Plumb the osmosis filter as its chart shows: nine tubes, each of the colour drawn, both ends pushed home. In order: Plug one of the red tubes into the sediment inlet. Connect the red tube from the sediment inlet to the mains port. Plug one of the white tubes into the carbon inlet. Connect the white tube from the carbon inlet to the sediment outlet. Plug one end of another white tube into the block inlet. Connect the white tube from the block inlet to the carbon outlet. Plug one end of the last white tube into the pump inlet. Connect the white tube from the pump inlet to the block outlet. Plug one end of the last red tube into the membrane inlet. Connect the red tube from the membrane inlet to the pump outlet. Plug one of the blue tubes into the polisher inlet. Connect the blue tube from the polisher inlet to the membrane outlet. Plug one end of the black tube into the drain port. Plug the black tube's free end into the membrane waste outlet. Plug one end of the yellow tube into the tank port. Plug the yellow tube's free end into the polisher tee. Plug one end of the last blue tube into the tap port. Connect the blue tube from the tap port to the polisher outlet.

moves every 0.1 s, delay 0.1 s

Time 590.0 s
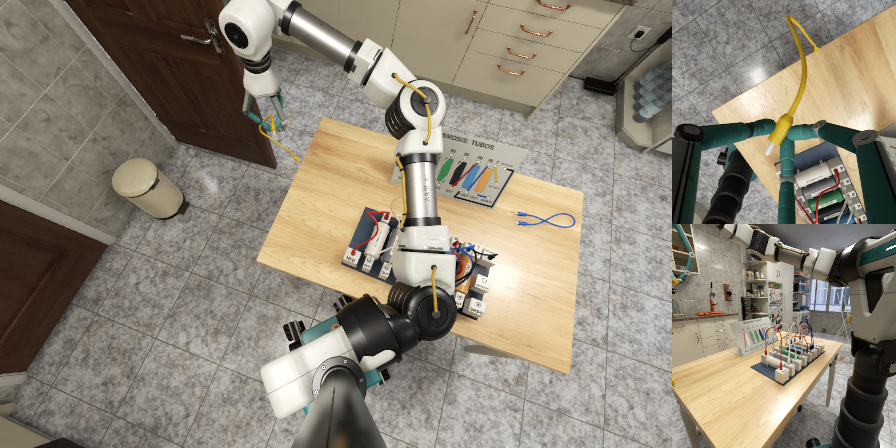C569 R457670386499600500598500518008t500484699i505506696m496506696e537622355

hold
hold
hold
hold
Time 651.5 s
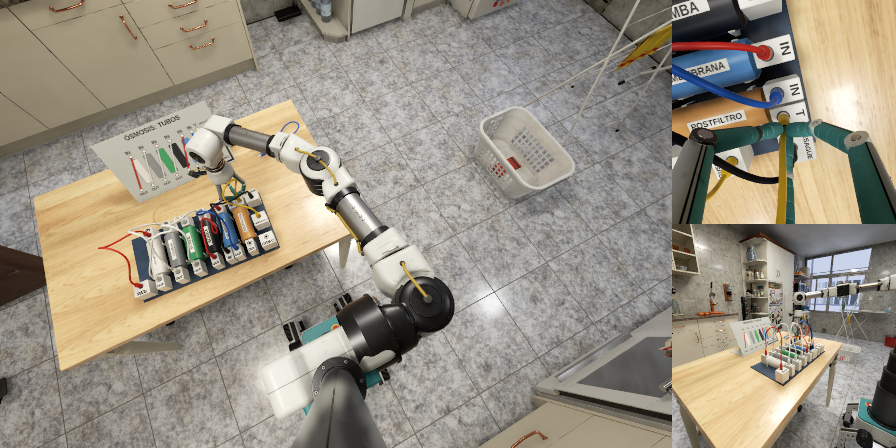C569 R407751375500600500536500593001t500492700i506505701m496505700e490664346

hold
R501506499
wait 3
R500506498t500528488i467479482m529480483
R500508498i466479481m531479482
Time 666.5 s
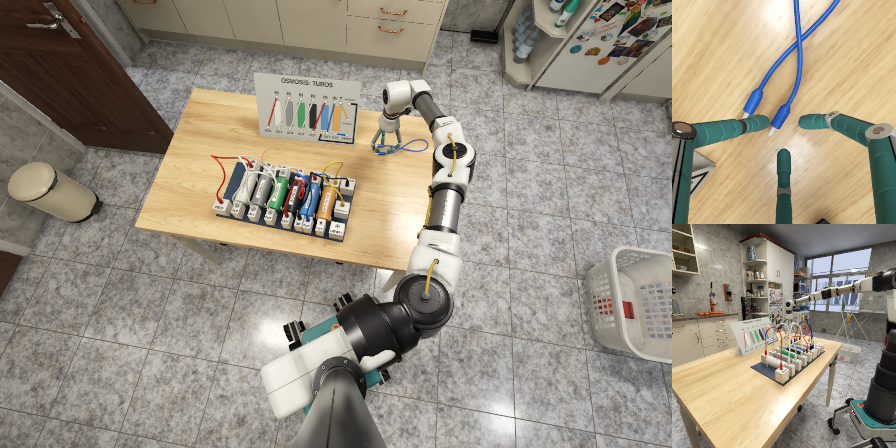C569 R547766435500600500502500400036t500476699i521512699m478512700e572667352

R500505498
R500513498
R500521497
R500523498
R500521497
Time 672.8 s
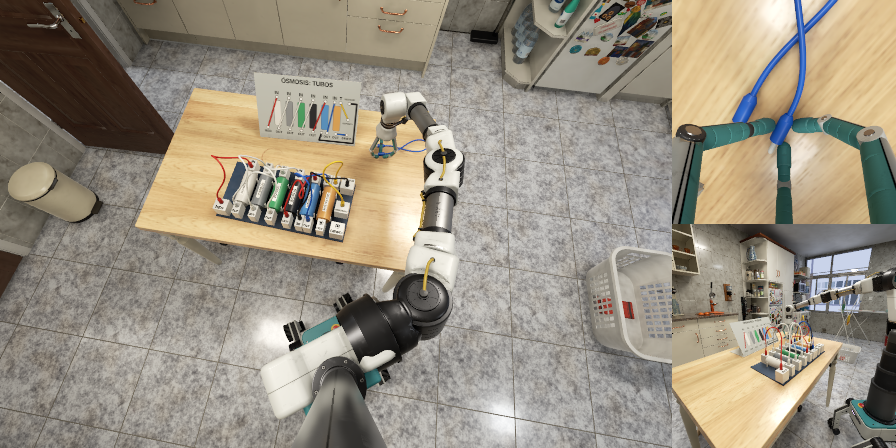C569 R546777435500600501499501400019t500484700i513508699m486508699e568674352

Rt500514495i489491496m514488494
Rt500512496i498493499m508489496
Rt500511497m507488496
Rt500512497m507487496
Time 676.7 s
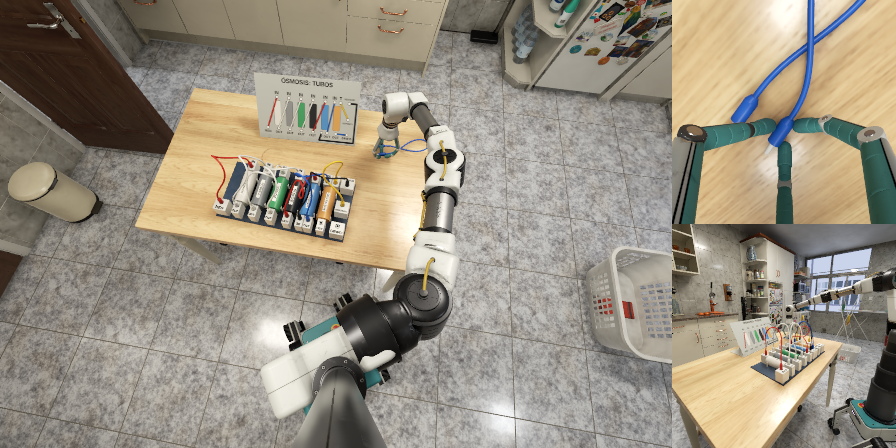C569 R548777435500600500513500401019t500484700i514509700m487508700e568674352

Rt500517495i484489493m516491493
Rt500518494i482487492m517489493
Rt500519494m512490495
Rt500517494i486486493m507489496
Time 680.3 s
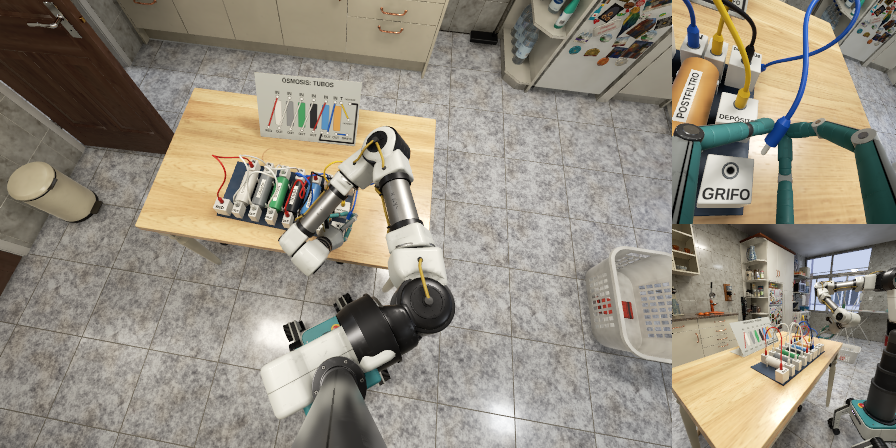C569 R510751353545556570584500446008t500483699i506505697m495504697e525661359

R484503501501500499500e476495495
R490501500e484492497
hold
R497499499
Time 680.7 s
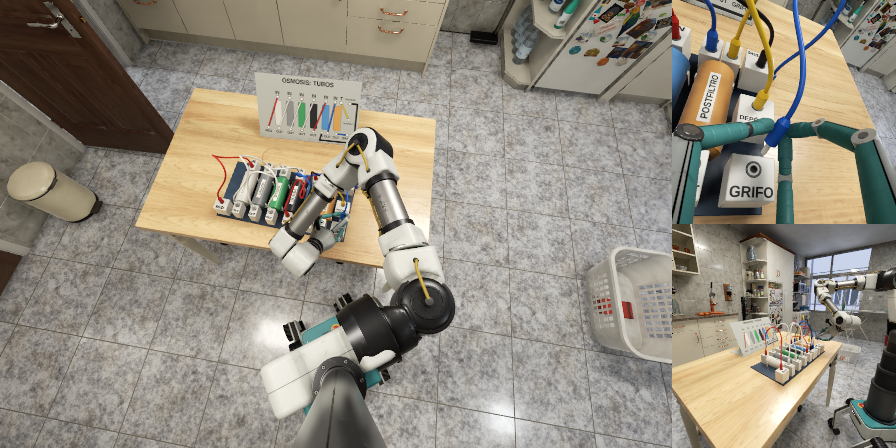C569 R505753354546555570584500446008t500483699i506505697m495504697e519660358

hold
hold
R500499499501500500500
hold
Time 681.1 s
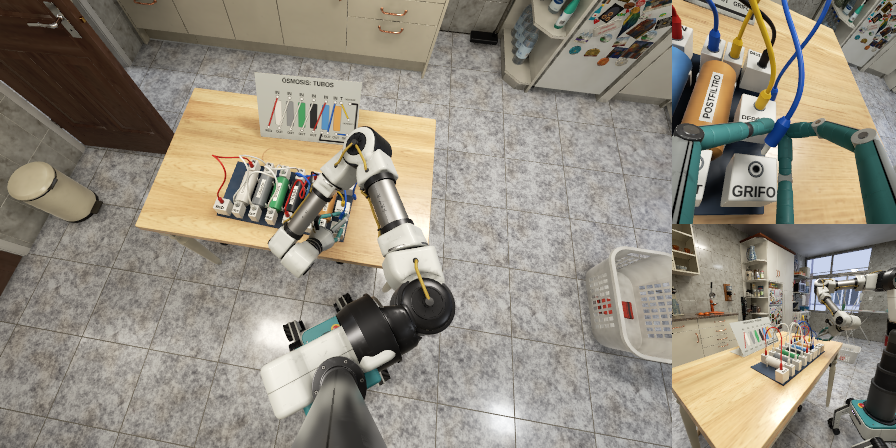C569 R505753354545555570584500446008t500483699i506505697m495504697e517659358

hold
hold
hold
R499499498
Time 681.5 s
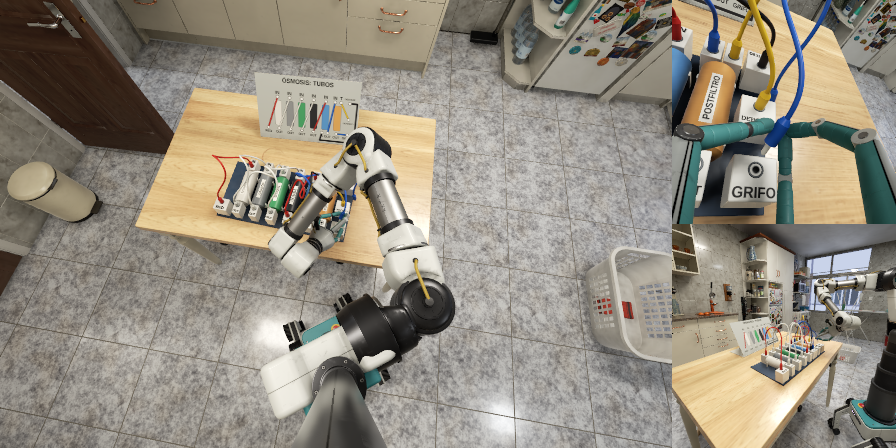C569 R505753354545555570584500446008t500483699i506505697m495504697e517659357

hold
hold
R497502495503500497500t500526490i492482494m503484496
R493506489506499491500t500527489i491481493m504484495e461510488
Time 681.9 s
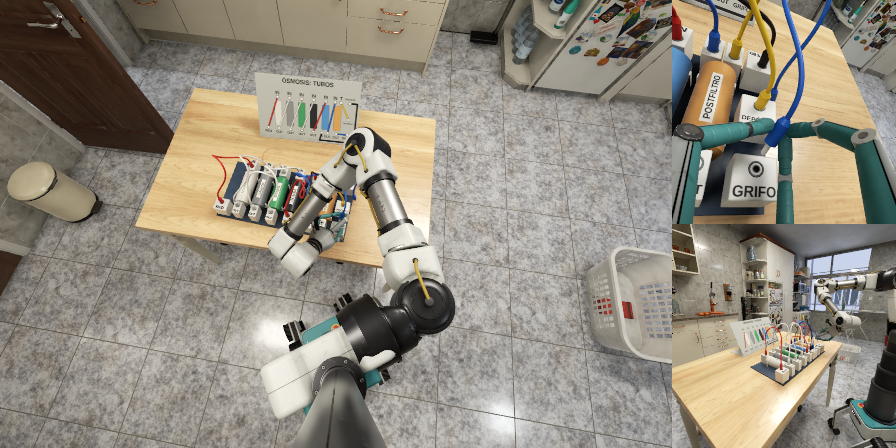C569 R505753354546554570584500446008t500483699i506505697m495504697e517660357

R491510486509499488500i492481493m503483495e445514481
R491510487509499489500e446511479
R495510491506499493500e462508483
R499509496t500528489m501483496e478503489
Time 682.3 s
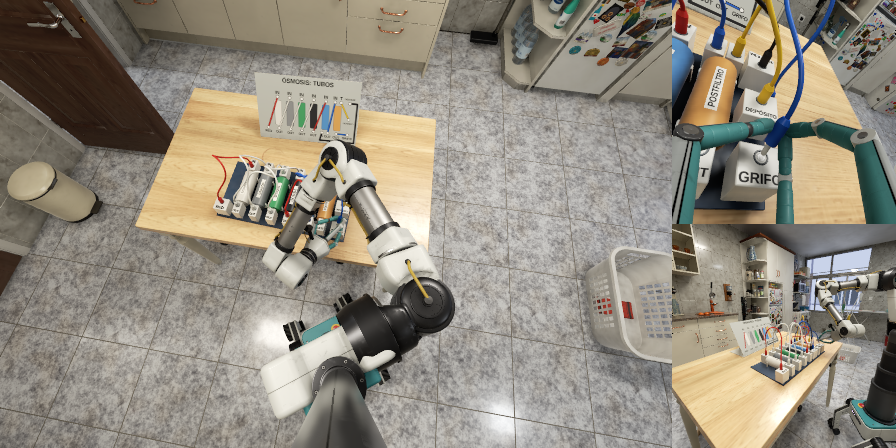C569 R503755350551542575584495446007t500483699i506504697m496504696e503664352

R501507499e486498493
R500505499e490497495
R499503496e491499495
R497502493e493501496
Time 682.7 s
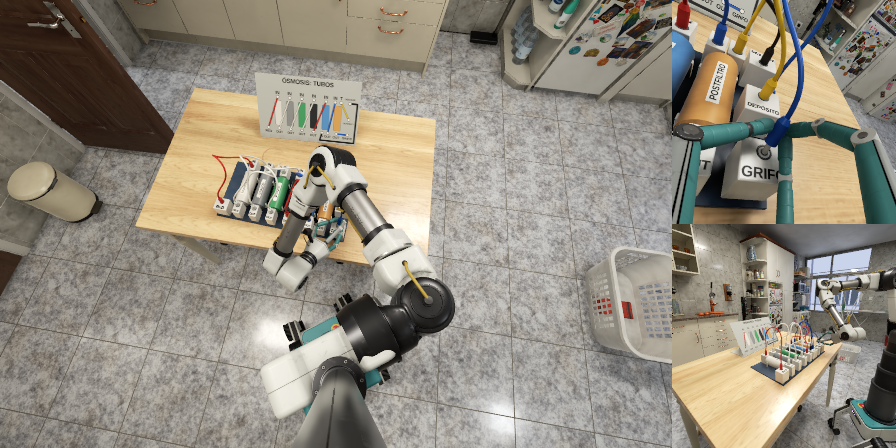C569 R503758350551540576584494447008t500483699i506504697m496504696e496664349

R496502491
R496501490
R496502489499500500500
R496502490
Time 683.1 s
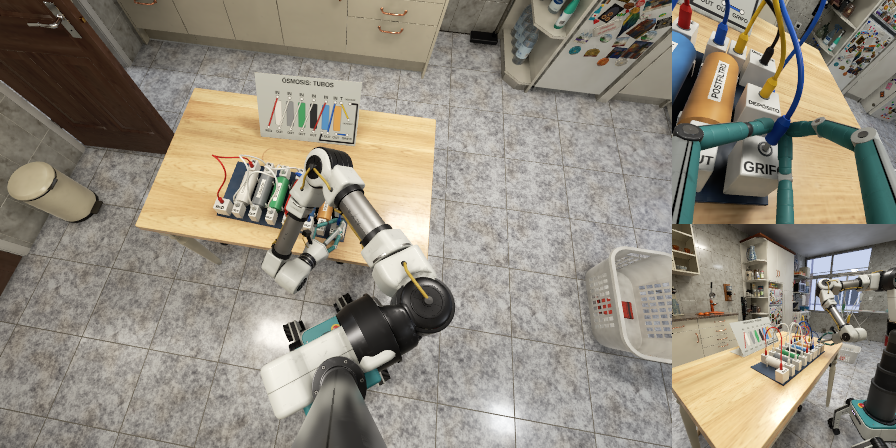C569 R502757349551540576584495447008t500482699i507504697m496504696e494664348

R497502492m500484497
hold
hold
hold
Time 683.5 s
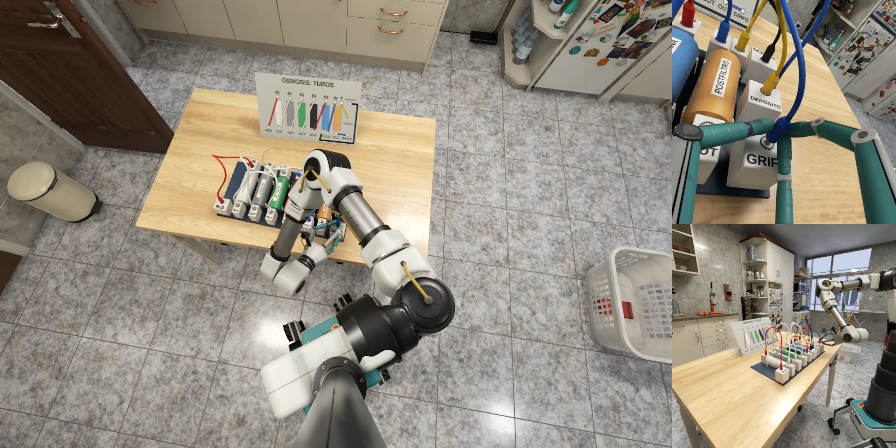C569 R502758348551540576584495447008t500482699i506504697m495503697e493665347

R499502496
R499503495499500499500
R499505495
R499507495
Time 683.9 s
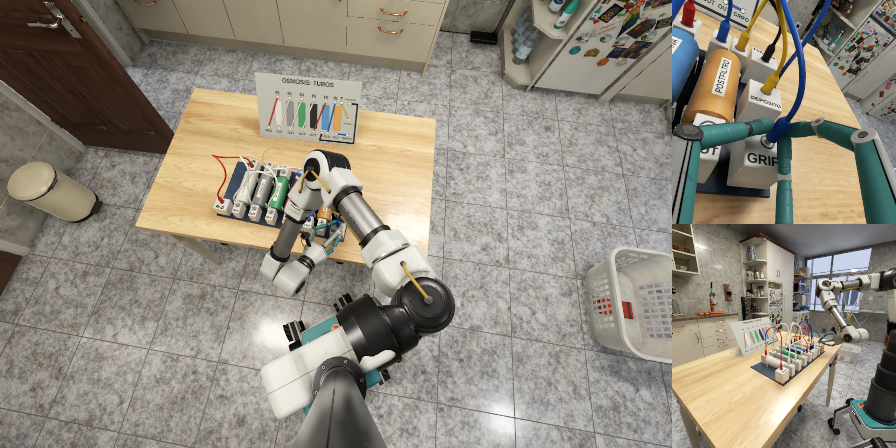C569 R501758347551539576584494446008t500482699i506504697m495503697e492665347

hold
R500504496
hold
hold
R500501496498500500500t501548475i476473483m517476486
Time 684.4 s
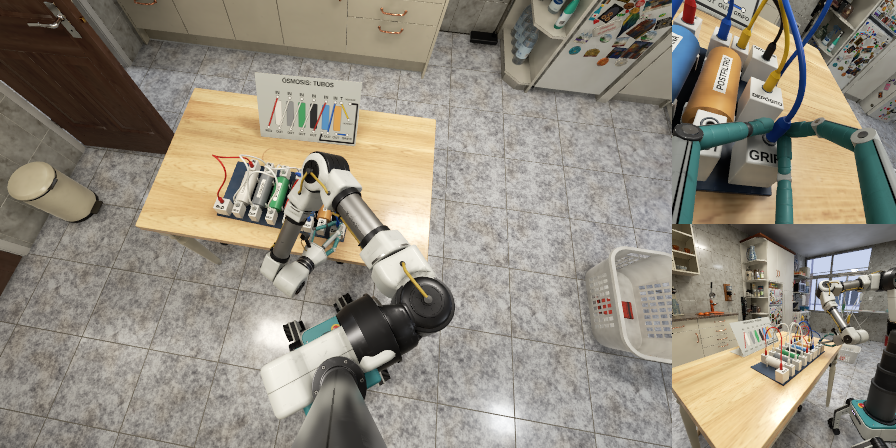C569 R501759347551539577584494446008t500482699i506504697m495503697e492667347

R500499496t500543479i474475482m522478485
R500498496t500515495i491491496m507492496
Rt500498500i502500500m499500500
Rt500497500i503500500m498500500
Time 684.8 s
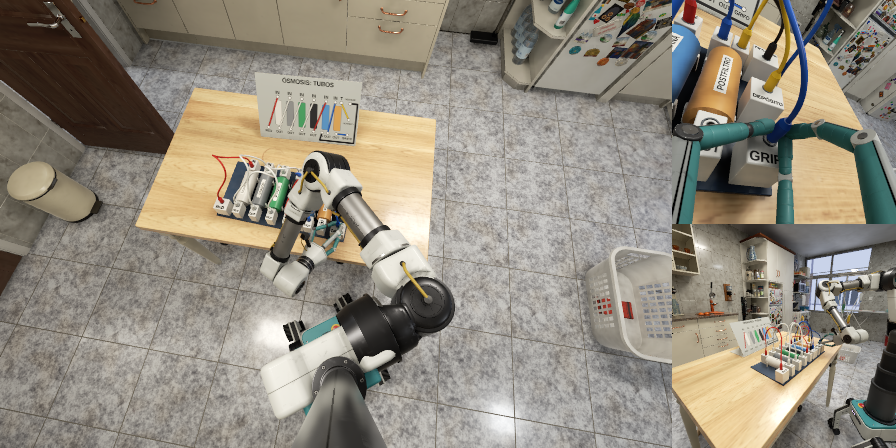C569 R501759347551540576584494446007t500483698i505505697m496504697e492666347

Rt500498500i503500500m498501500
Rt500499500i503501500m497501500
R499498499
R499492500497500502500
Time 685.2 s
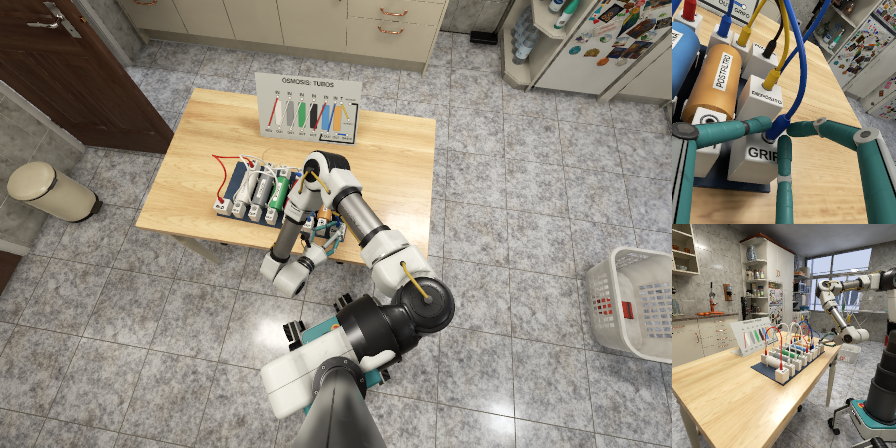C569 R502759346551540576584493447014t500479699i509506697m493505697e492666347

R498485502493500505500
R498479505485500510500i502500500m498501500
R499476507477500515500t500501500i505502501m494504501
R500477508472500519500t500502501i506503502m493504502
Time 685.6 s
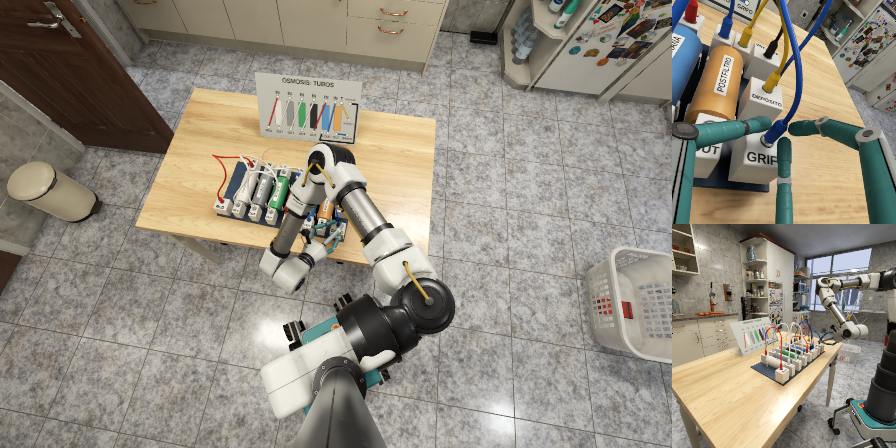C569 R501756347549548573585493447016t500478699i510506697m492505697e497659350

R500480507470500521500m494503502
R501485506469500521500t500501500i503502501
R501489506469500521500m498501501
R502492507469500521500
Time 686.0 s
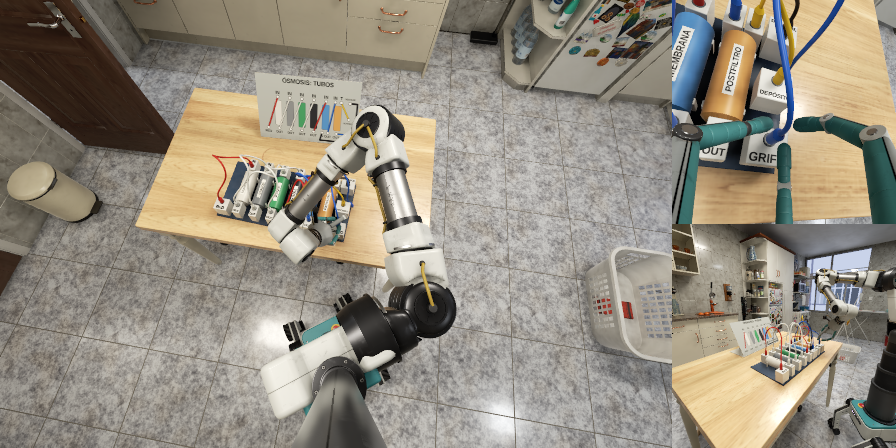C569 R501752348535579551586495449024t500480700i516509699m485509699e527640359

R503494507469500521500
R503495507469500522500
R504497507471500521500t500502500i499499500m503498500e594516473
R502497506480500515500t500504500i497498500m504497500
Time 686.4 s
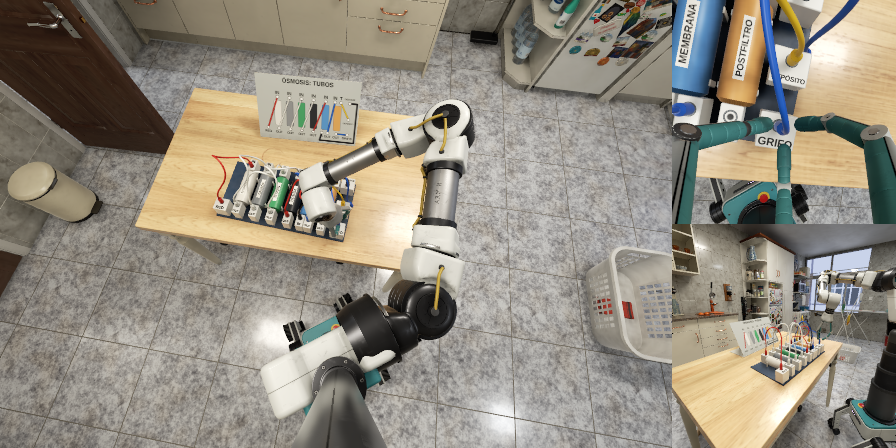C569 R499751348514597518587497450026t500480699i517510699m484510700e564637355

Rm505497500
R498498500497500503500t500504500i497498500m505497500
Rt500504500i497498500m505498500
Rt500504501i497498501m505497500
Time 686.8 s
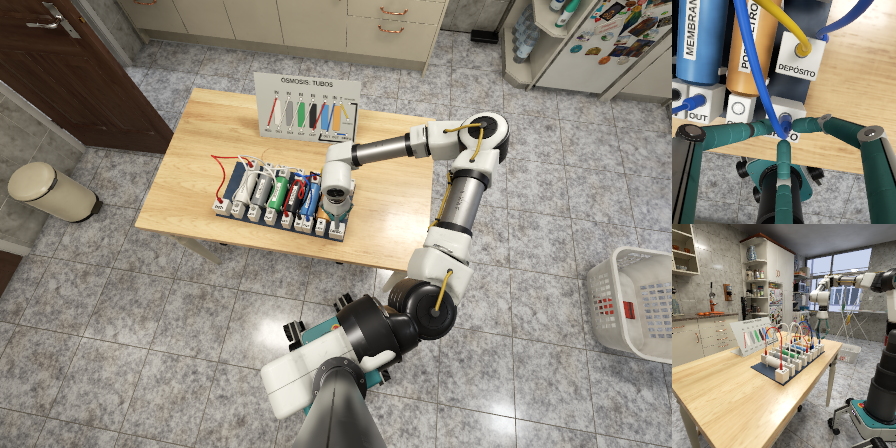C569 R498750348500600501587500450016t500485699i514508699m489506700e578640350

Rt500504501i497498501m505497500
Rt500505500i496498500m505497500
Rt500506500i495497500m505497500
Rt500506500i494497500m505497500
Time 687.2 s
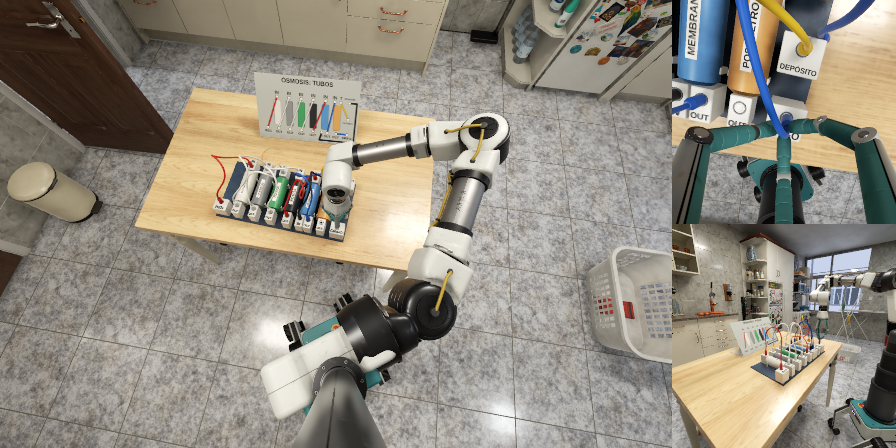C569 R499750348500600501587500450005t500491700i511505700m494503700e579640350

R500500499t500506500m506497500
R500504499t500507499i492497499m507497499
R500510499t500508498i496499498m504498498e504512500
R500517499t500522490i472484486m528484485e504518501
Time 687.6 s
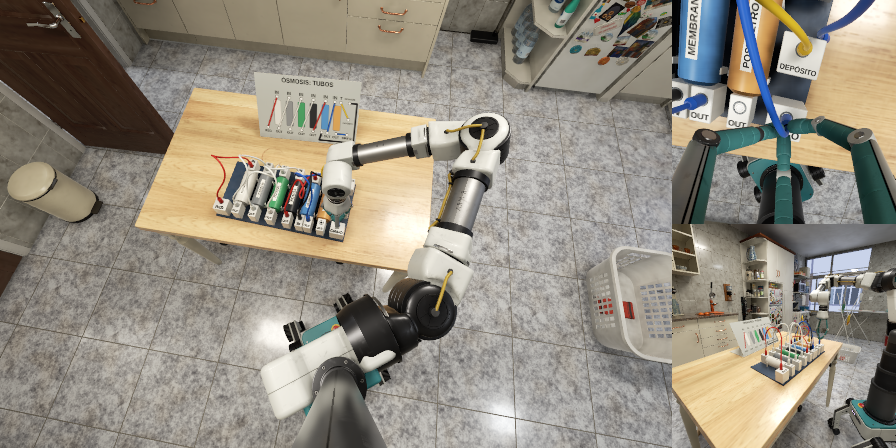C569 R499750349500600501587500450003t500494701i510505702m495503701e579640350

R501522499t500540477i450471466m550471465e503520501
R502525499t500553465i435463447m564463445
R503527500
R503527500t500548470i439467455m560467453
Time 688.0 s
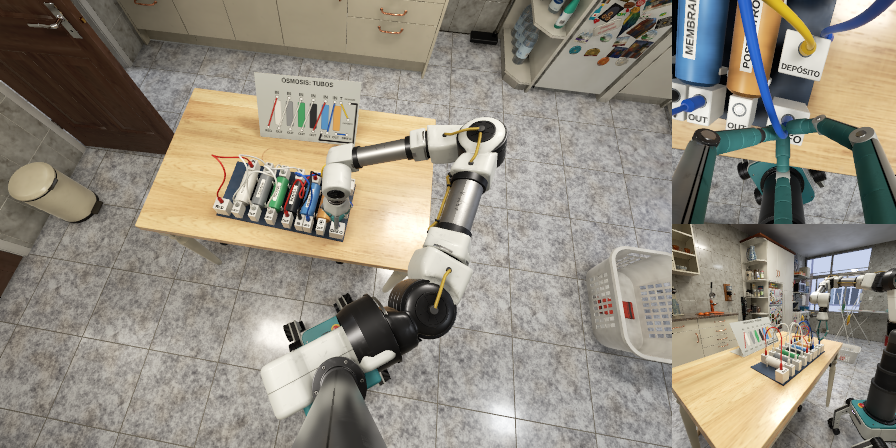C569 R498753350500600501587501450000t500497699i509504698m495502698e579645352

Rt500545474i442468462m556468460
Rt500540479i447470469m551470467
R503519501t500535483i452473475m546473473
R503511501t500531486i457476480m541476478
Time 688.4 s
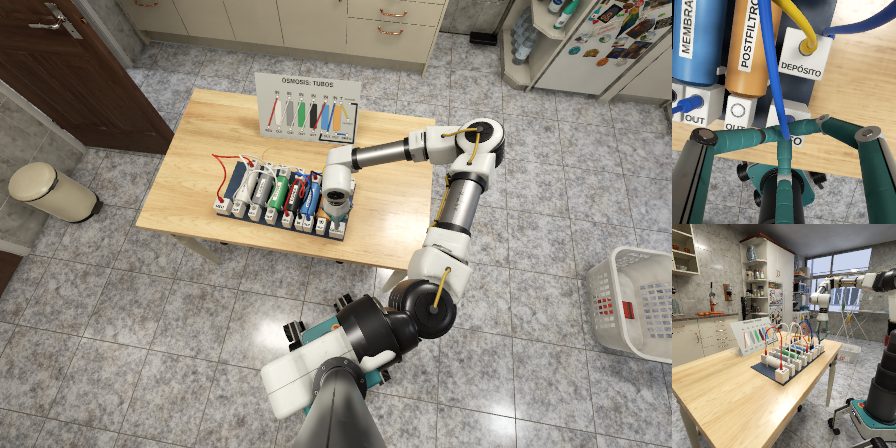C569 R498754351500600502587501450000t500498697i510505696m496503696e579645353

R502503501t500526490i463479485m535479484
R502501501t500521492i469483489m529483488
R501502500t500517494i474487492m524487491
Rt500517493i476488492m522488491
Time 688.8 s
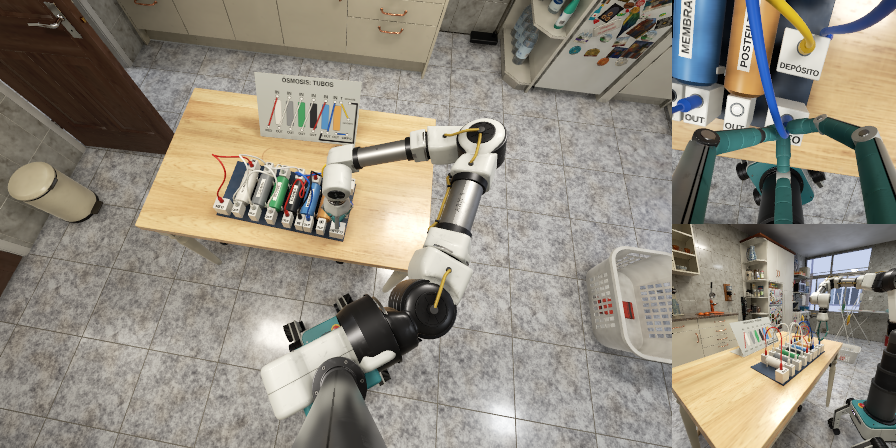C569 R499753350500600501587500450000t500496699i511504698m496501698e580644351

Rt500518493i474488491m524488490
Rt500519492i473487490m525487488
Rt500520492i472486489m527486488
R500502500t500521491i471486488m528485487
